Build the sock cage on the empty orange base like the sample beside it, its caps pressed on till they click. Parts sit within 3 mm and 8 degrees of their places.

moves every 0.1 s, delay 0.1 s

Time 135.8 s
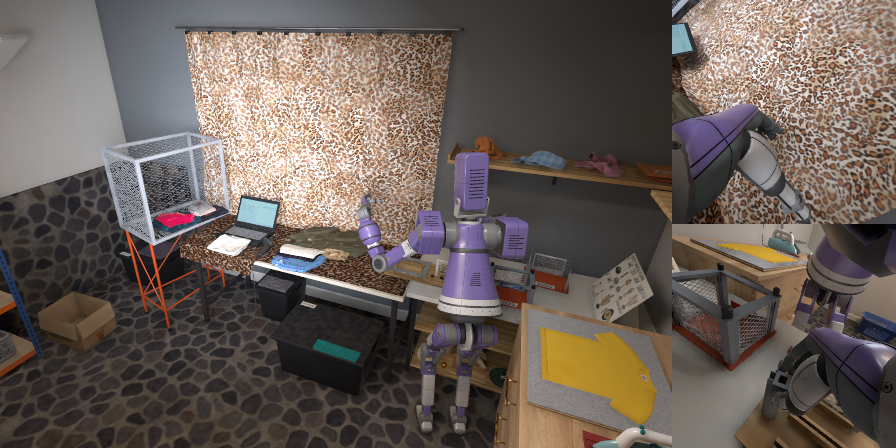C526 R699810765533594495486500401017t515529624i524561625m506561625r490541560e727737743 L563724798577502564564500423096t515512623i521394624m504394625r487393622e568776701

R500491500
R500483500m500491497r500501498
R502478499500499500500
R507476498500498500500e510480501
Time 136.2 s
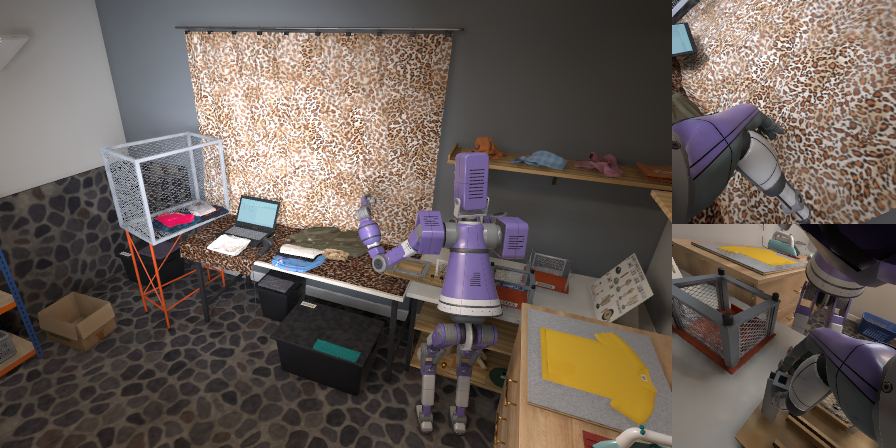C526 R699803765533594495486500401017t515529624i524561625m506561625r490541557e729734743 L563724798577502564564500423096t515512623i521394624m504394625r487393622e568776701

R522476494500494500500r500501499e521472497
R537477488500490500500e532468492
R549479484499487500500e539469486
R554481483499484500500
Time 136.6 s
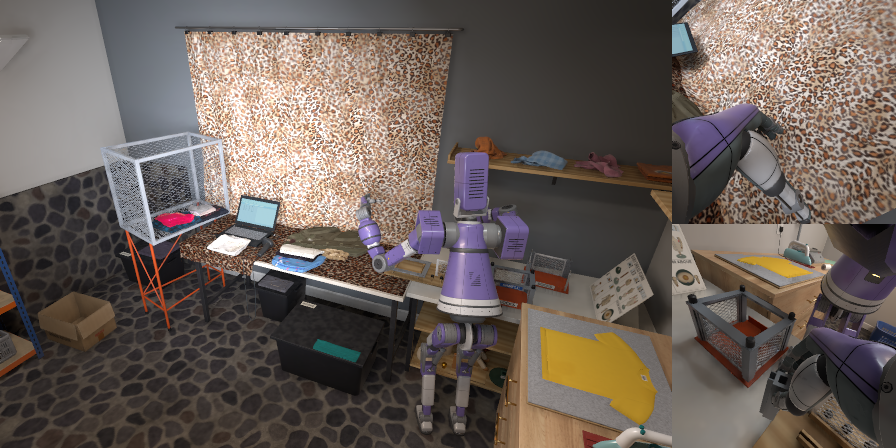C526 R714793760533594500500500400017t515529624i524561625m507561625r490542556e742721740 L563724798577502564564500423096t515512623i521394624m504394625r487393622e568776701

R557482483500481499500
R558482482500478499500
R557482482499477500500
R558482482499477500500
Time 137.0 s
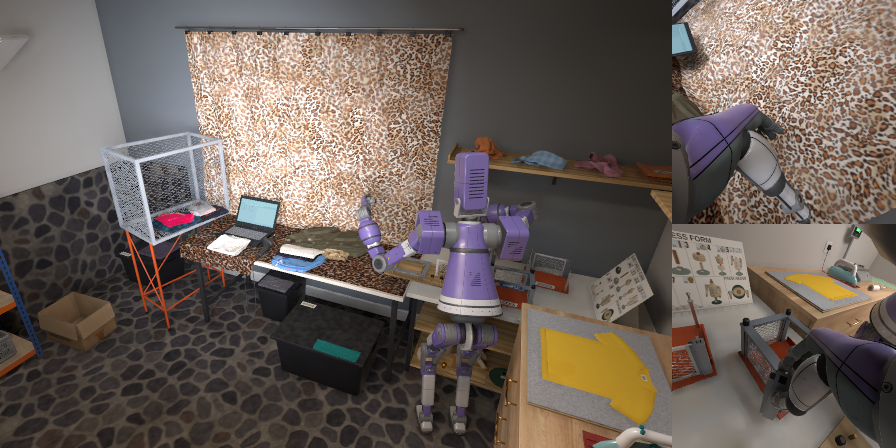C526 R739785753532594511532500405017t515529624i524561625m507561625r490542556e762713727 L563724798577502564564500423096t515512623i521394624m504394625r487393622e568776701

R557482482500477499500e539488455
R559482482500476499500e538489448
R558482482500476499500e536498440
R558481483500477499500e534510432
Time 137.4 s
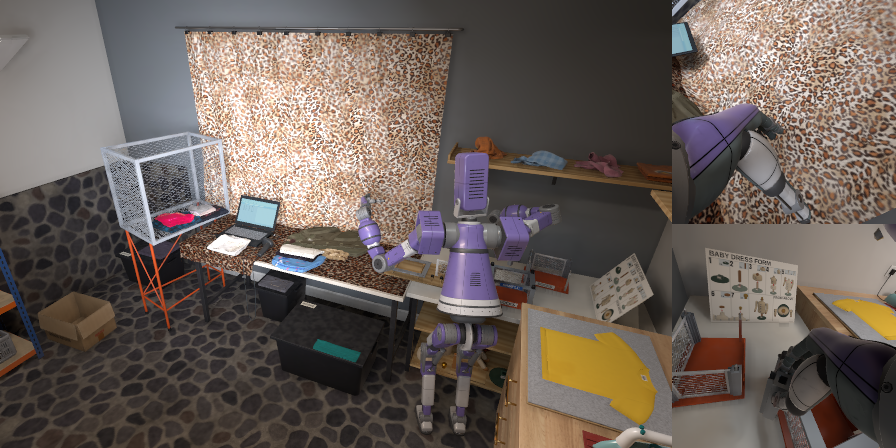C526 R764778746526594522563501422017t515529624i524561625m507561625r490542556e779709703 L563724798577502564564500423096t515512623i521394624m504394625r487393622e568776701

R557483483500479499500
R557483483500481499500
R558482483500482499500
R558482484500485499500
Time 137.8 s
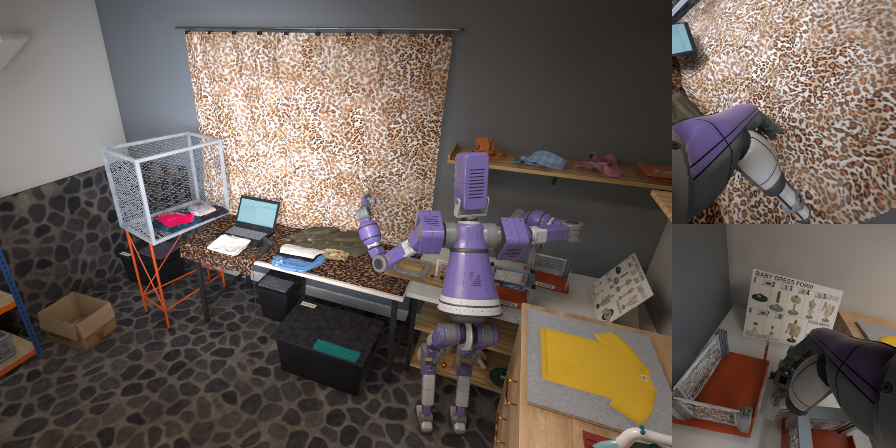C526 R788770739518594528583501444017t515529624i524561625m507561625r490542556e787720672 L563724798577502564564500423096t515512623i521394624m504394625r487393622e568776701

R560484483501490499500
R560486483501494498500
R561489482
R560494483
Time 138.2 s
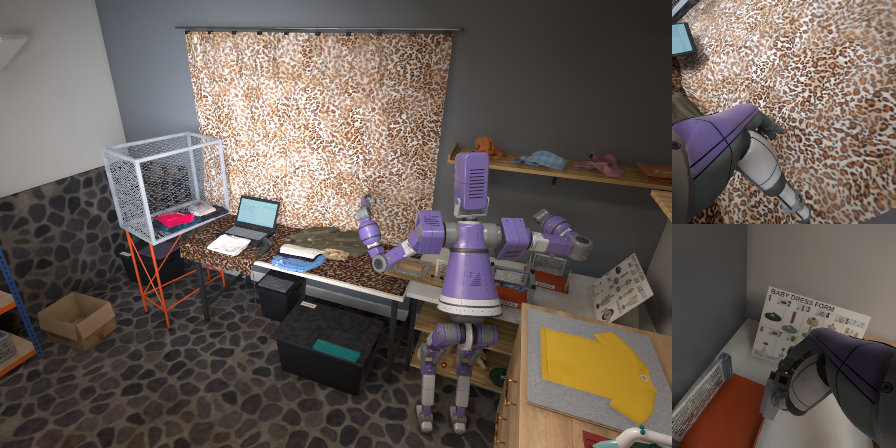C526 R813764732515594530589501454017t515529624i524561625m507561625r490542556e786728655 L563724798577502564564500423096t515512623i521394624m504394625r487393622e568776701

R555506484
R547516487
R530521491e498505495
R513520496
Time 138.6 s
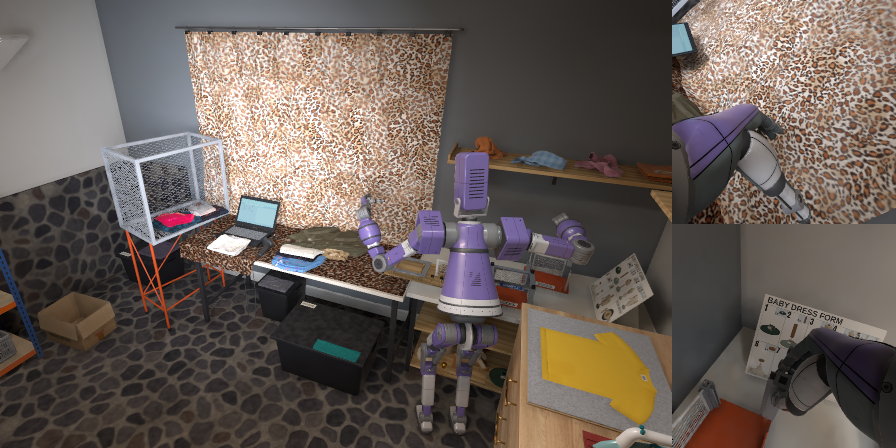C526 R832770727515594530589501453017t515529624i524561625m507561625r490542556e785730650 L563724798577502564564500423096t515512623i521394624m504394625r487393622e568776701

R504511500
R501504500
hold
hold
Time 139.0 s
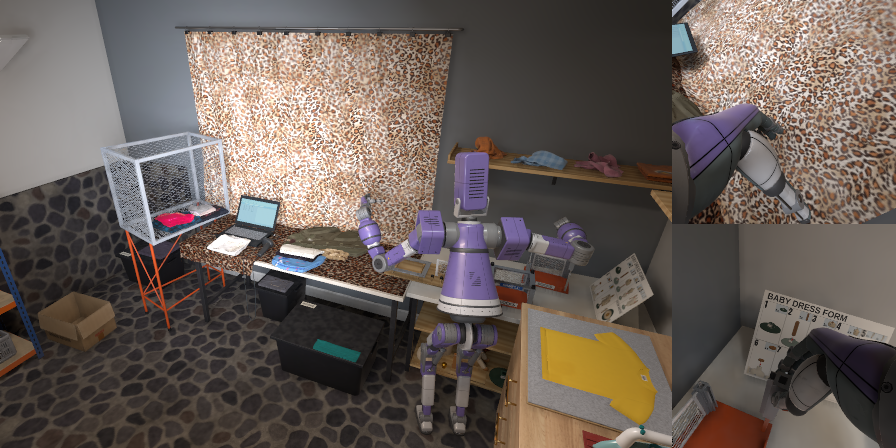C526 R833773727516594530588500453017t515529624i524561625m507561625r490542556e785730650 L563724798577502564564500423096t515512623i521394624m504394625r487393622e568776701

R501500500499500500500
R501500499498499499500
R501501499
R501503500
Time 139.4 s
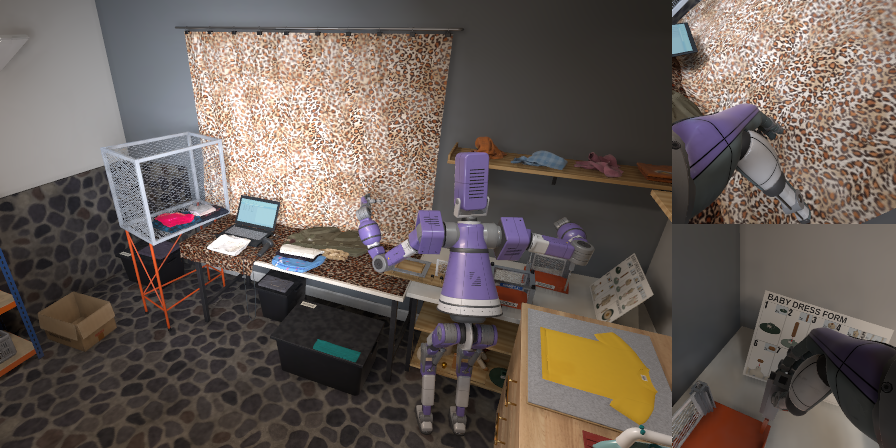C526 R834773726516594529589499454017t515529624i524561625m507561625r490542556e785729651 L563724798577502564564500423096t515512623i521394624m504394625r487393622e568776701

R501505500
R500505500
R499505500
R499506500
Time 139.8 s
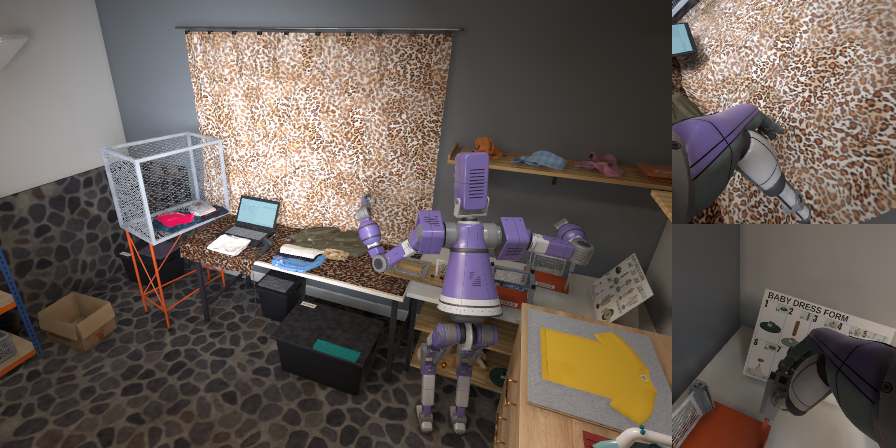C526 R834776726516594529589499454017t515529624i524561625m507561625r490542556e785729651 L563724798577502564564500423096t515512623i521394624m504394625r487393622e568776701

R500506500
R500505500
R500505500
R500505500
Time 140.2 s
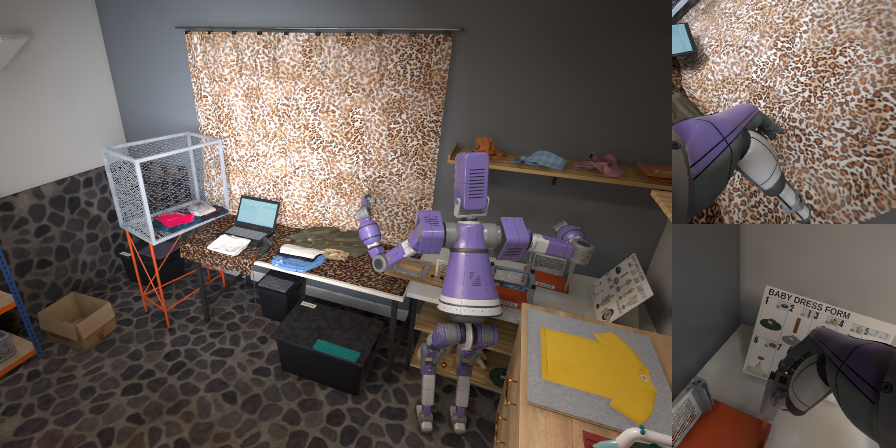C526 R834778726516594529589499454017t515529624i524561625m507561625r490542556e785729651 L563724798577502564564500423096t515512623i521394624m504394625r487393622e568776701

R500505500
R500505500
R500505500
R500505500
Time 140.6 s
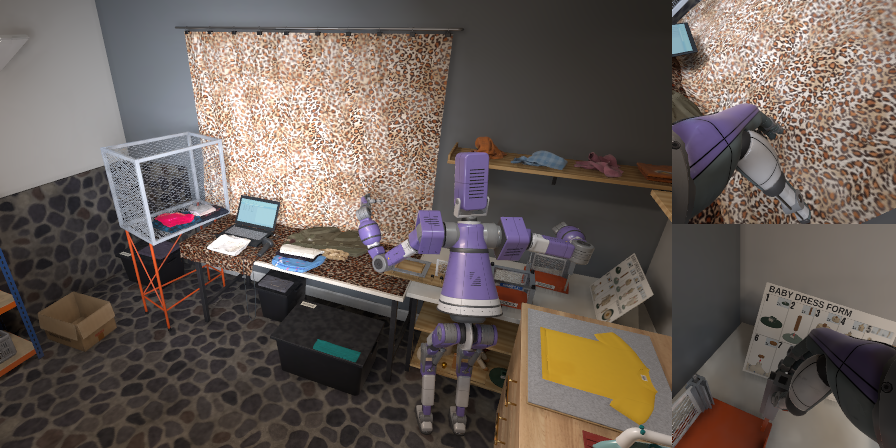C526 R834780726516594529589499454017t515529624i524561625m507561625r490542556e785729651 L563724798577502564564500423096t515512623i521394624m504394625r487393622e568776701

R500504500
hold
hold
hold
R500509500
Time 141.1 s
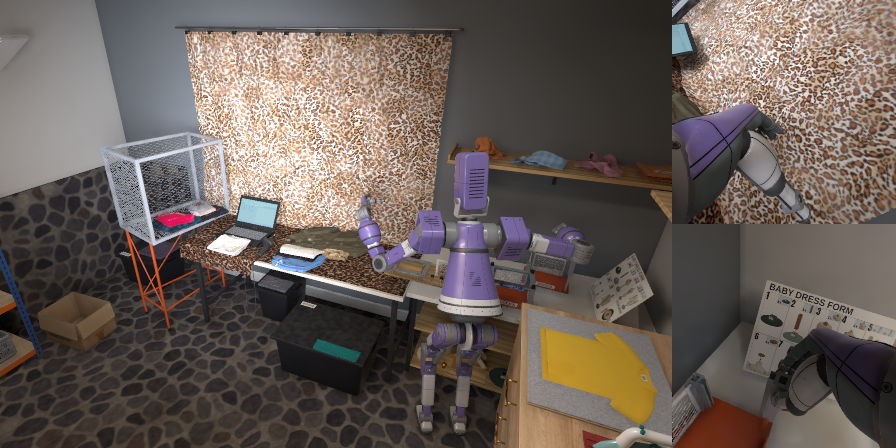C526 R834781726516594529589499454017t515529624i524561625m507561625r490542556e785729651 L563724798577502564564500423096t515512623i521394624m504394625r487393622e568776701

R500519500
R500526500
R500527499e502494506
R499527499e503491509
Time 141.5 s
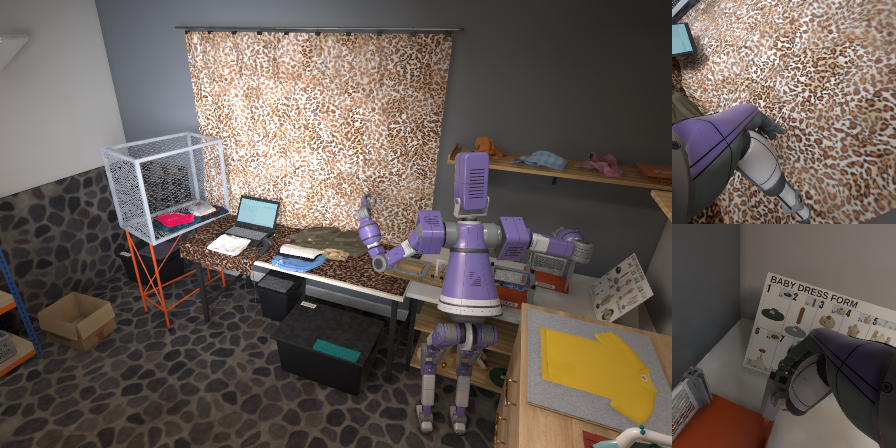C526 R834790726516594529589498454017t515529624i524561625m507561625r490542556e786727653 L563724798577502564564500423096t515512623i521394624m504394625r487393622e568776701

R499527499e504491514
R500528500e503492514
R500527500e503494516
R500523500e503495516
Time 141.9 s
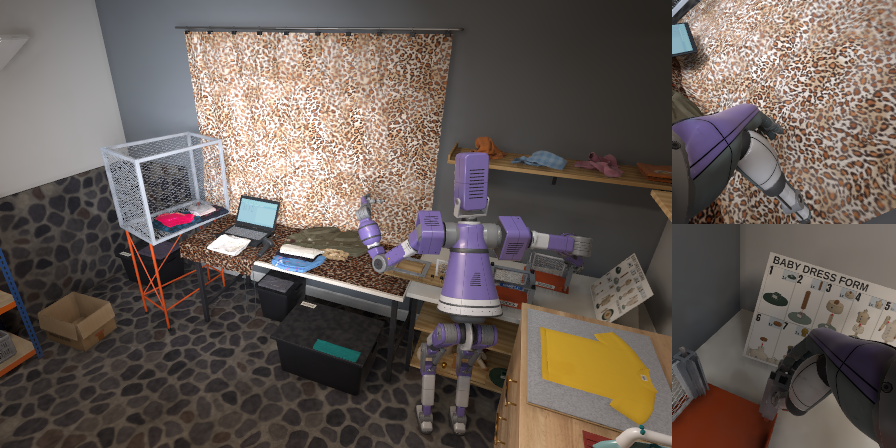C526 R834802726516594529589499454017t515529624i524561625m507561625r490542556e787724660 L563724798577502564564500423096t515512623i521394624m504394625r487393622e568776701

R500518500
R500509500
hold
hold
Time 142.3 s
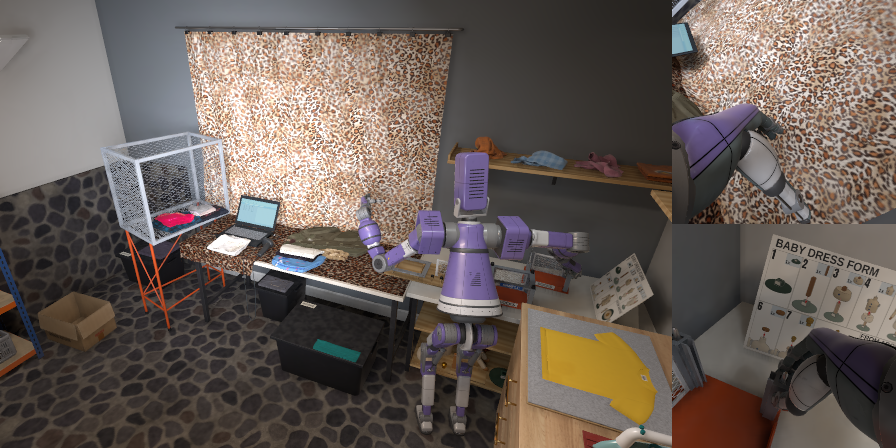C526 R834809726516594529589499454017t515529624i524561625m507561625r490542556e787723663 L563724798577502564564500423096t515512623i521394624m504394625r487393622e568776701

Rt501514496i499493498m499493497r500501499
Rt500505499i500498499m500498499r500501500
Rt500499500i500501500m500501500r500499500
Rt500499500i500501500m500501500r500499501
Rt500498500i500502500m500502500
Rt500498500i500502500m500502500
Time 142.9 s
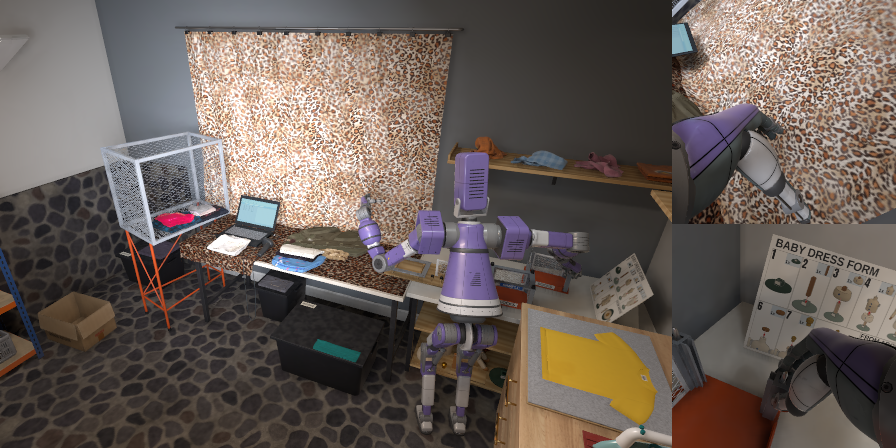C526 R834809726516594529589499454021t515527624i524563625m506563626r490542557e787723663 L563724798577502564564500423096t515512623i521394624m504394625r487393622e568776701

Rt500495500i500506500m500506500r500500501
Rt500497500i500506500m500506500r500499505
Rt500499500r500498506
Rr500499506
